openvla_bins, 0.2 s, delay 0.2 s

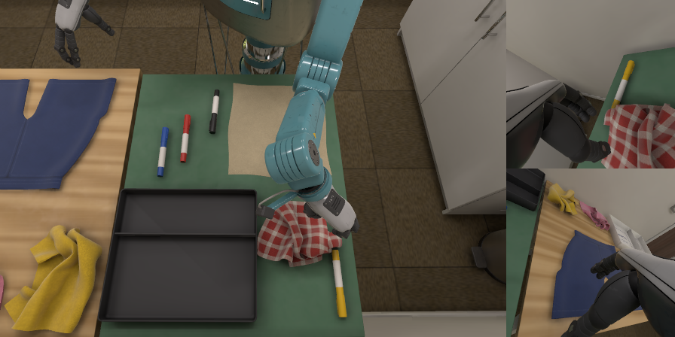R -389 -297 719, -1 38 93, -58 76 -31, 96, tips 15 -12 123, 21 106 124, 4 106 125. L 147 109 613, 2 32 95, -86 -47 17, 46, tips 15 -16 124, 21 -77 126, 4 -77 126. Base. Camera 699, 1 -38 -93

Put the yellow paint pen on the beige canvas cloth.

128 128 128 128 128 128 255 128 128 128 128 128 128 128 128 128 139 155 130 123 113 99 122 128 128 128 128 128 128 128 128 128 128 128 128
